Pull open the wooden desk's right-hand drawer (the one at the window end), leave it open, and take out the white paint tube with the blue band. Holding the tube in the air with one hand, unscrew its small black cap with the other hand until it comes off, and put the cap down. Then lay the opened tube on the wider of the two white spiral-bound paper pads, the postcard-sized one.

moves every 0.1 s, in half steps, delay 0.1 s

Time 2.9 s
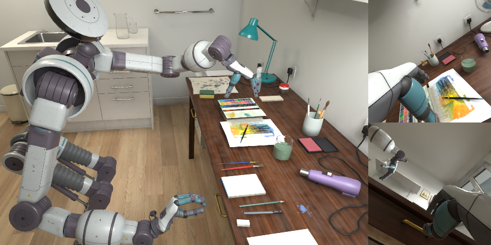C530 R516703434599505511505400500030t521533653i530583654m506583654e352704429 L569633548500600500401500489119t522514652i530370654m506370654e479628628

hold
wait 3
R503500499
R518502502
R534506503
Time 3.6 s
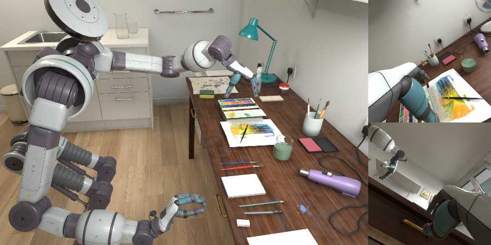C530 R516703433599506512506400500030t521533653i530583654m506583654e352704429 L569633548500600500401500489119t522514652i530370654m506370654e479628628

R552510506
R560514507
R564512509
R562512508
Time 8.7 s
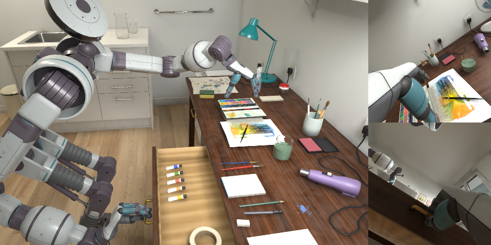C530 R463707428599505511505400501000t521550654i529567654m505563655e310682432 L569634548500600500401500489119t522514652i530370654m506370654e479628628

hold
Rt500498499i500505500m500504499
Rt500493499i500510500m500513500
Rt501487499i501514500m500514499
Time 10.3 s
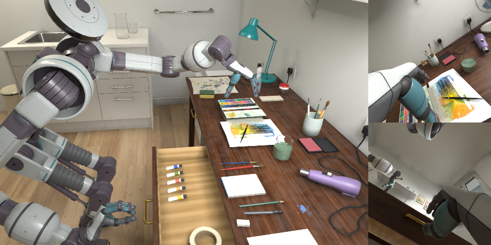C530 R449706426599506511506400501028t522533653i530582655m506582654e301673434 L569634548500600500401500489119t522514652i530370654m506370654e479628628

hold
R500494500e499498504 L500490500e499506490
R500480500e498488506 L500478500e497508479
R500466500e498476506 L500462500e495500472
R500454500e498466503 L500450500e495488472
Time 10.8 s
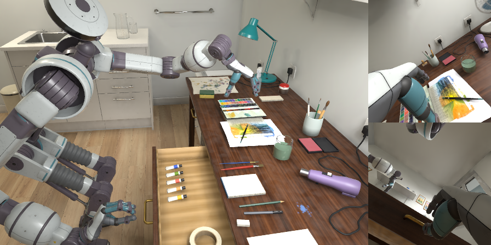C530 R449703426599505511505400501028t522533653i530582655m506582654e300671434 L569630548500600500401500489119t522514652i530370654m506370654e478629625

R502446501e494462501 L498442499501500498500e497480469
R502448501501500498500e496462499 L498448499e496478473
R500452500e497464501 L500450500e496472478
R500454500e497464501 L502454501e495470482
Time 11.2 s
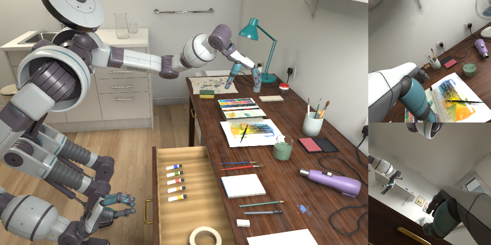C530 R449693426599505511505400500028t522533653i530582655m506582654e299663435 L568619548501600500401501489119t522514652i530370654m506370654e478624620

R500458500e497464501 L502456501e496470485
R500458500e497466501 L500460500e494472484
R500460500e499466502 L501460498e494470484
R500456500e499464502 L501456498e494466484
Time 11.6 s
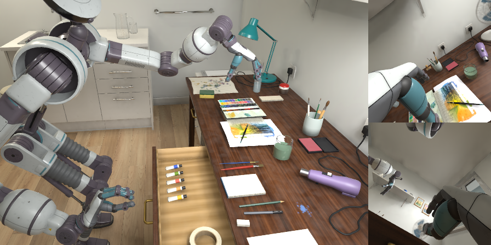C530 R449685426599505511505400500028t522533653i530582655m506582654e299658435 L569612548501600500401501489119t522514652i530370654m506370654e477620617

R500454500e497462501 L500454500e494466484
R500456500e497462501 L499454502e494468484
R500458500e497464501 L498458499e493470481
R500458500e496464502 L500460500e492472480
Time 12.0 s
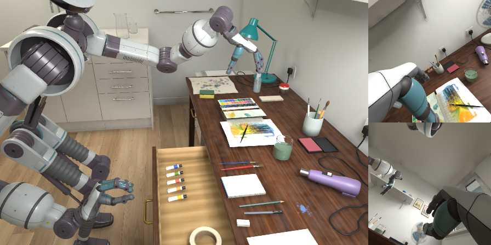C530 R449675426599505511505400500028t522533653i530582655m506582654e298649435 L569601548501600500401501489119t522514652i530370654m506370654e476611613

R498460499e498464503 L500466500e490474479
R498472499499500502500e501466503 L500478500e486480478
R496486499e499476502 Le487496477
L500504500
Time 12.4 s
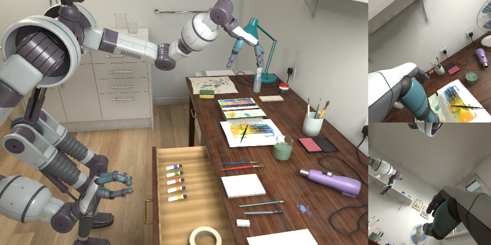C530 R449668426599505511505400501028t522533653i530582655m506582654e298642436 L569595548501600500401501489119t522514652i530370654m506370654e473607608

hold
L500498500500500500500
hold
hold
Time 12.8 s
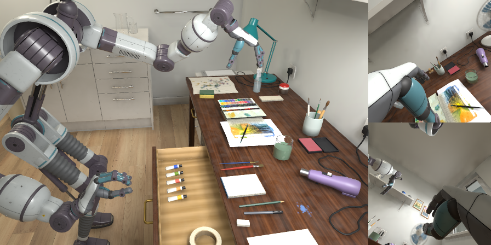C530 R449668426599506511506400501028t522533653i530582655m506582654e297642436 L569596548500600500401500489119t522514652i530370654m506370654e473609608

L501498498
Li499500500m500510500
Li496500500m500536493
Li493500499m501564468
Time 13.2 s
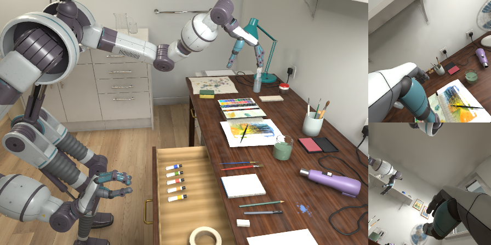C530 R449668426599505511505400501028t522533653i530582655m506582654e298642436 L569596548500600500401500489119t522514652i529370654m506375654e473609608

R500500500 Li493500499m502560447
Lm503538448
hold
hold
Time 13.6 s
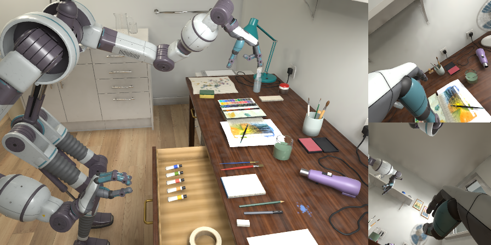C530 R449668426599505511505400501028t522533653i530582655m506582655e298642436 L569596548500600500401500489087t522514652i522371653m508443600e473609608

Lm500501496
hold
hold
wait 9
R516484508501492498500 L482512491500510500500t500497501i500510502e493500524
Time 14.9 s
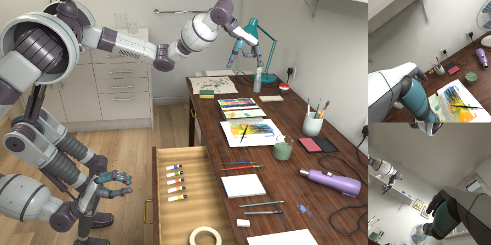C530 R449668426599505511505400501028t522533653i530582655m506582654e298642436 L569596548500600500401500489086t522514652i522371653m508445593e473608608

R534466518499482497500 L463528480500522500500t500493501i500514502e486498556
R551452527501472496500 L445544470500532500500t500490501i500516501e476508568
R557452534501466496500 L435552464497538501500t500489500i500512500e470528552
R563462535501462496500 L431554459497542501500t500490500i500511500
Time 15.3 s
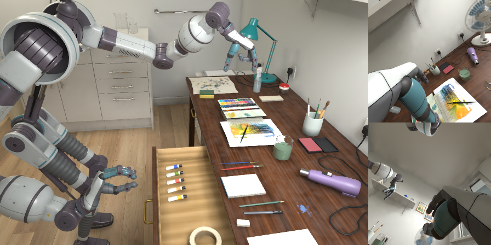C530 R456661430597503525503400501028t522533653i530582655m506582654e305642423 L561602544501600500400501505069t522505653i522386654m508445593e469610618

R563478532501464496500 L430554458497542501500t500490500i500510500
R554490527501470498500 L431556459497542501500t500489500i500511500
R540494520501478498500 L429558459497542501500t500488500i500511500
R520498513501486498500 L429562462497544501500t500488500i500511500
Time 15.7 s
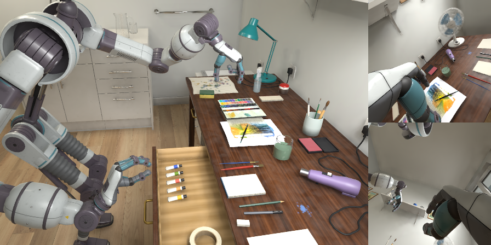C530 R467657438589501546500400500028t522533653i530582655m506582654e320643409 L547613535501600499406502533050t522493653i522399654m508445593e462621623

R507500504 L427566461497544501500t499489500i500511500
L429574459497542501500t500489500i501511500e456562504
L430578458497542501500t500490500i501510500e454562500
R500500500 L431584459497542501500t500490500i500504500
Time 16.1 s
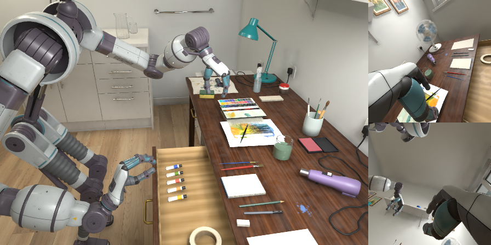C530 R469657439587499550500400500028t522533653i530582655m506582654e322643408 L535625528502600498417502556032t521481653i522411654m508445593e456628624

L432586461497542501500t500490500i500503500
L432592461497540501500t500501500
L432594461498540499500t501494498i502511498m500500498
L435596461498538499500t500499500i500501500m500501500
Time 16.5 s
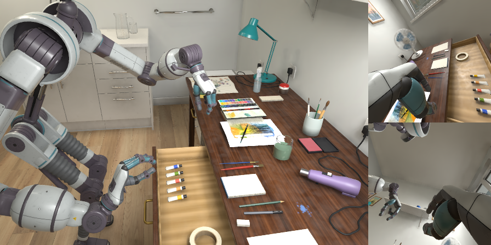C530 R469657439587500550500400500028t522533653i530582655m506582654e322643408 L519644519501600497439504579020t521472653i523417655m508445593e444641626

L435596464499538502500t500496500m500500501
L439596466499538502500m500500501
L439596466498538499500i500501500
L440598464498536499500t500491498i501510498m500500497
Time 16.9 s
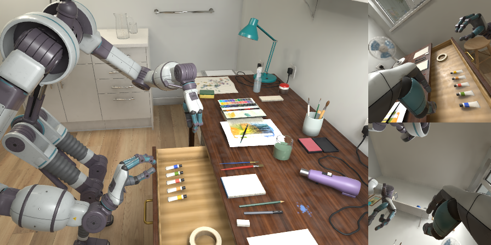C530 R469657439587500550500400500028t522533653i530582655m506582654e322643408 L507664512501600496463504593016t522468653i523418655m508446593e437648626

L441594465497534501500t500498500i500499500m500501500
L448580470499530502500t500495499i500503499m500500499
L461560479500524500500t500503501i499494501m500500502
L480532487
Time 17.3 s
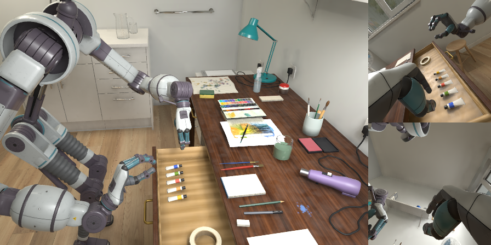C530 R469657439587500549500400500028t522533653i530582655m506582654e322643408 L496681505500600495484505599010t522464652i523422654m508446592e432652624

L493512496
hold
hold
hold
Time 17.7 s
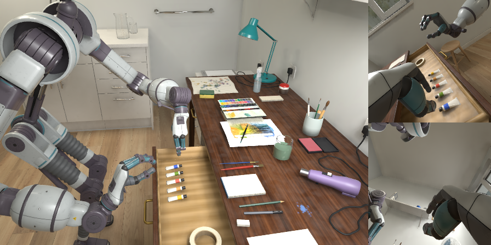C530 R469657439587500549500400500028t522533653i530582655m506582654e322643408 L494684504500600495488505599014t521466653i523418654m509446593e432653624

L496536499
L491574499500498500500
L488598499500496500500
L490592501
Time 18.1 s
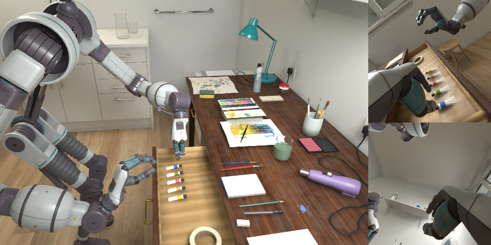C530 R469657439587500549500400500028t522533653i530582655m506582654e322643408 L493696504500600495486505599014t521466653i523418654m509446593e427656623

L493578500498498499500
L496564499
L500546500
L500532500
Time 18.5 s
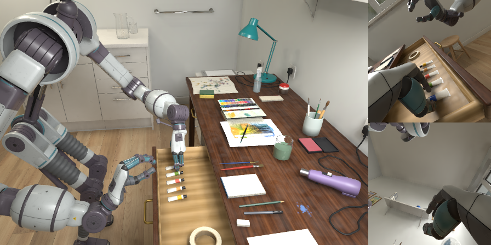C530 R469657439587500549500400500028t522533653i530582655m506582654e322643408 L492708504501600495485505599014t522466653i523418654m509446593e423659622

L500526500
hold
Lt499501501
hold
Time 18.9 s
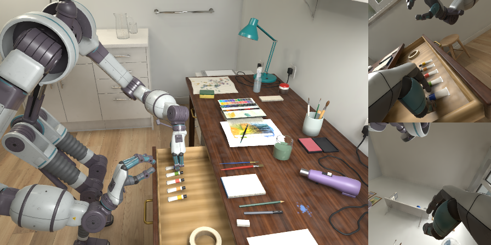C530 R469657439587500549500400500028t522533653i530582655m506582654e322643408 L492708504501600496485504599014t522466652i523418654m509446593e424659622

L497526501497500501500t498501501
L499518502
L500506500t498501501
L500500500t499499501i500502501
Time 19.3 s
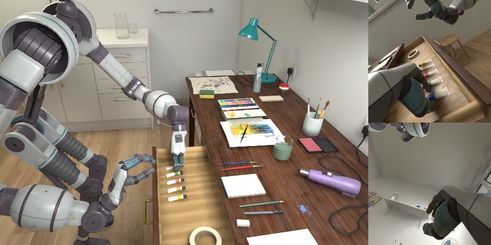C530 R469657439587500549500400500028t522533653i530582655m506582654e322643408 L492708504500600497485503599013t522466653i523418654m509446593e424659622

Lt500496500i501503500
Lt500494500i501505500
Lt500494500i501506500
Lt500494500
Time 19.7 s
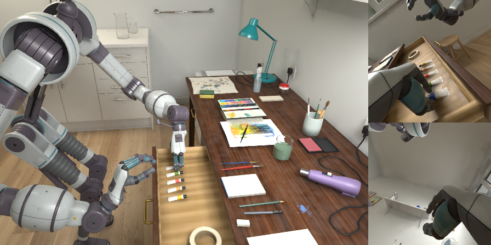C530 R469656439587500549500400500028t522533653i530582655m506582654e322643408 L492708504500600496485504599008t521462654i524423655m509446593e423659622

Lt500494499i500505500
Lt500493499i500506500
Lt500496499i500503499m500500499
Lt500492498i501507498m500500497
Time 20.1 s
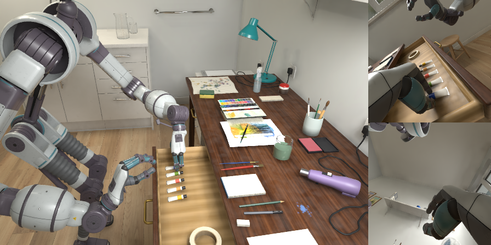C530 R469657439587500549500400500028t522533653i530582655m506582654e322643408 L492708504500600495485505599004t521460654i524426656m508446593e423659622

Lt501488496i502511495m500501496
L500490500t501487496i502512496m500500496
L500468500t501486496i502512496m500500496
L501442498m500500496
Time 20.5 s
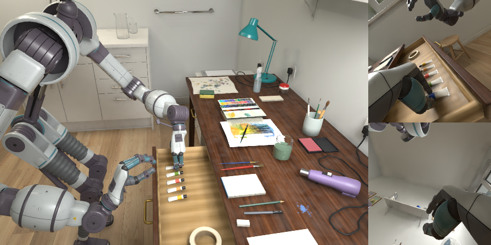C530 R469657439587500549500400500028t522533653i530582655m506582654e322643408 L492706504500600495485505599003t521459653i524426655m509446588e424659623

L499424497t501487497m500500496
L501426496500492500500m500500496
L501438496499478502500
L500450493496466502500m500500496
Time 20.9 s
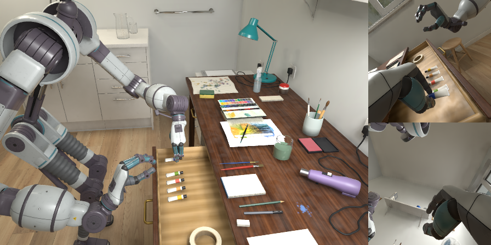C530 R469657439587500549500400500028t522533653i530582655m506582654e322643408 L492692503501600495479505598002t521458654i524426655m509446584e426657623

L497456491496460502500
L498458489497458501500t502488496i502513496m500500496
L497458486499458502500
L499458487497458501500m500499498
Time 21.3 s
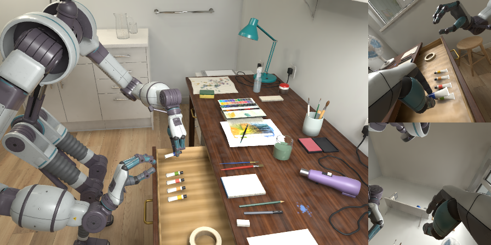C530 R469657439587500549500400500028t522533653i530582655m506582654e322643408 L492684502501600493456507589002t521458653i524426655m509446580e422660622

L498458489497458501500
R503500507 L498460489497458501500
R508500517 L499458487500458500500
R514500529 L497462486500460500500
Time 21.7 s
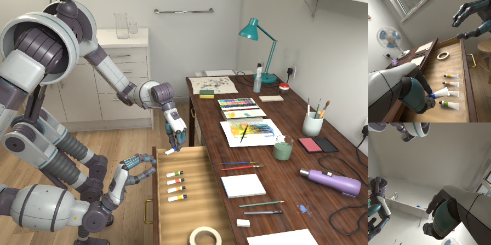C530 R470657440587500550500400500028t522533653i530582655m506582654e322644408 L491675499502600491429508570003t521459653i524426655m509445579e417666612

R519500537 L497462486499460502500
R523498542 L498466489499458502500
R521500543 L498468489499458502500e490516443
R521500543 L497468486498458499500e494514441
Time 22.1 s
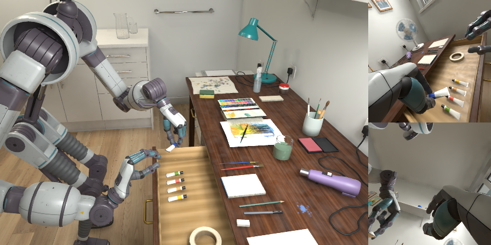C530 R474657448587499549500400500028t522533653i530582655m506582654e325648411 L491668497503599490412508547003t521459653i524426655m509445579e414670601

R521500543 L497464483497460501500
R521500543 L496462478496460502500
R521498543 L496458473498460503500
R521500543 L494460469496458502500
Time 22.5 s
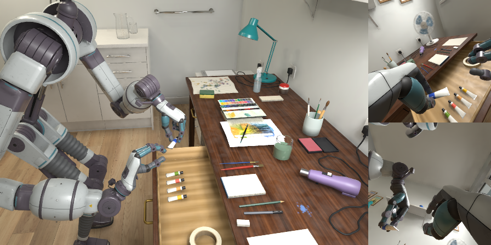C530 R478657456587499549500400500028t522533653i530582655m506582654e327651413 L490661493505599488403508523003t521459653i524426655m509445579e413672591

R521500543 L495466468495460504500e508496423
R519500539 L494476469495464504500e525486449
R515500532 L497482476498470503500e541478475
R510500521 L497488486499480502500e537482491
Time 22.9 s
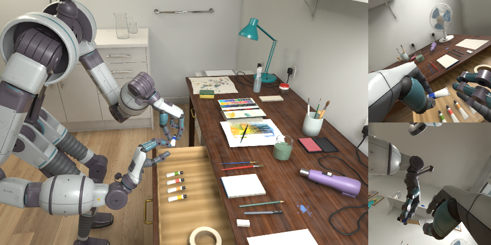C530 R482657465587499549499400500028t522533653i530582655m506582654e332656418 L489654487506599485400506494003t521459653i524426655m509445579e417670576

R505500511 Le521490497
hold
L500500500500500500500
hold
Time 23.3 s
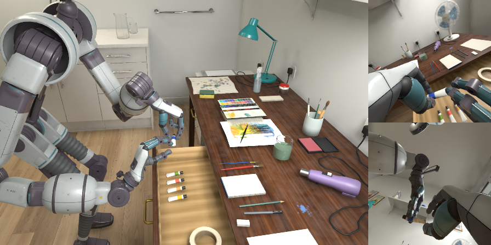C530 R483657466587500550500400500028t522533653i530582655m506582654e332657418 L489654486507599485401505490003t521459653i524426655m509445579e419669576

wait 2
R508502517496514502500
R514502536494530506500
R518502548494538506500
R518498546494536506500
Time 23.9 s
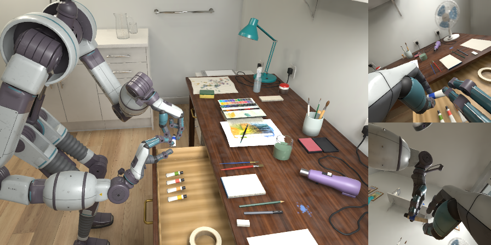C530 R485657470592503538502400502028t522533653i530582655m506582654e328662431 L489654486507599486401505490003t521459653i524426655m509445579e419669576

R512500529497522505500
R505500511499510502500
hold
Rt500501500i500498500m500498500 L499500497
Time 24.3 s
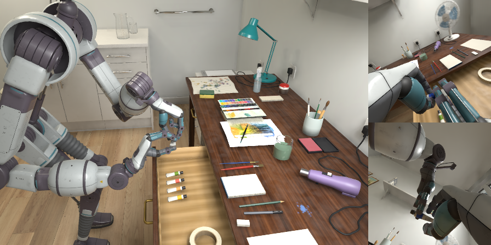C530 R487657475597505525505400504028t522533653i530582655m506582654e325665442 L489654486507599485401505490003t521459653i524426655m509445579e419669576

Rt500505500i500495500m500495500
Rm500495500 L500500500
Rt500504500i500495500m500495500
Rt500504500i500495500m500495500
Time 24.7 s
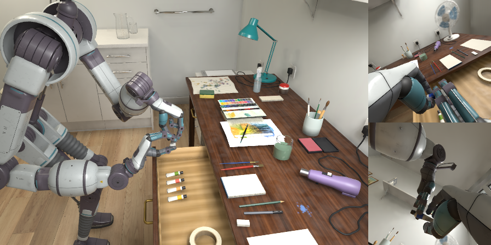C530 R487657475597505526504400504020t522538653i530578655m506578655e326665442 L489654486507599485401505490003t521459653i524426655m509445579e419669576

Rt500504500i500495500m500495500
Rt500504500i500495500m500495500
Rt500504500i500495500m500495500
Rt500504500i500495500m500495500
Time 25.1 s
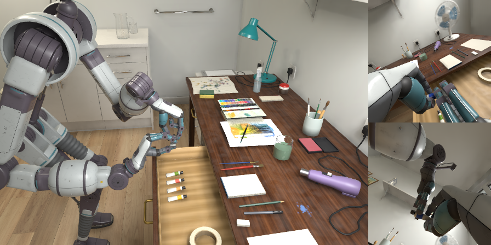C530 R487657475597505526504400504010t522542653i530572655m506572655e326665442 L489654486507599485401505490003t521459653i524426655m509445579e419669576

Rt500502500i500494500m500495500
Ri500498500m500499500
Rt500509497i500494497m500498498
Rt501519494i500489495m500496497
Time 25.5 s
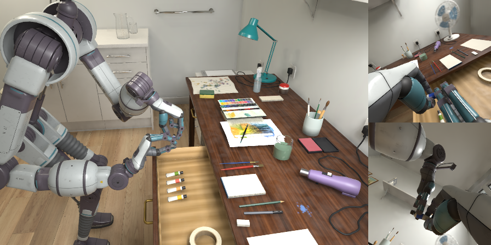C530 R487657475597505526504400504006t522542654i530569656m506567655e325665442 L489654486507599485401505490003t522459653i524426655m509445579e419669576

Rt502524491i499484493m500494497
hold
Rm501493498
Rm501494497
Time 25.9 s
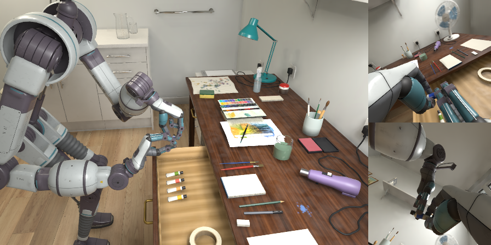C530 R487657475597505526504400504002t521545653i529569655m505567654e326665442 L489654486507599485401505490003t521459653i524426655m509445579e419669576

Ri500484494
Rt503522492
hold
Lt501494498i501506498
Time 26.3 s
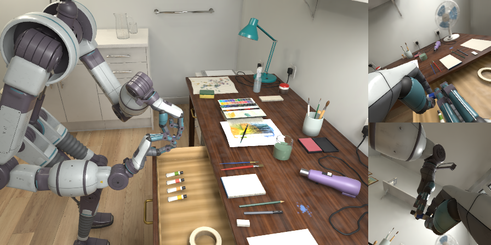C530 R487657475597505526504400504002t521545653i530569655m506567654e326665442 L489654486507599485401505490003t521459653i524426655m509445579e419669576

Lt501500500i500501500
Lt500501500i500499500
hold
Lt500501500i500499500
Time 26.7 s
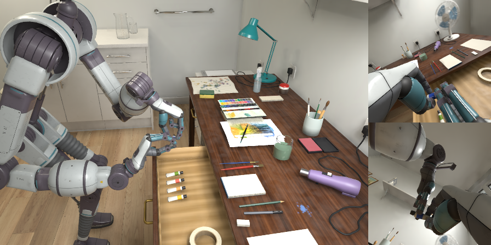C530 R487657475597505526504400504002t521545653i530569655m506567654e326665442 L489654486507599485401505490005t521461653i524425655m509445579e419669576

Li500499500
Lt500505500i499495500m500500501
Lt500507500i499493500m500500502
Lt500505500m500501509
Lt500502500m500501506
